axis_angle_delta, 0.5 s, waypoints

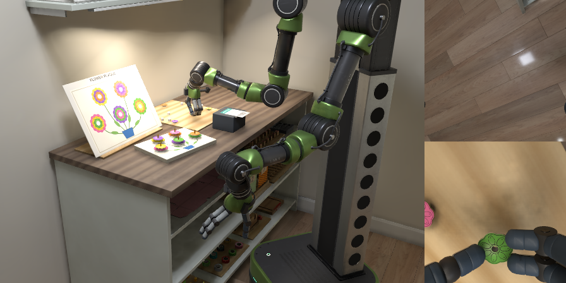R 378 -543 834, 0 -2 -100, -14 99 -2, 16, tips 0 -17 129, 12 17 130, -12 17 130. L 566 326 765, 32 -11 -94, -95 -7 -31, 126, tips 0 75 145, 12 -74 147, -12 -74 147. Base. Camera 1011 1373 1538, -33 -86 -39, -94 35 1

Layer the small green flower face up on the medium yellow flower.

right position: 9.6 12.4 6.9; rotation: -0.26 -0.04 0.96 4.8; gripper: 0.2; thumb: 0.0 0.4 -0.2; index: 0.0 -0.3 -0.1; middle: 0.0 -0.3 -0.1
left position: 0.0 0.0 0.0
base: 0.0 0.0 0.0
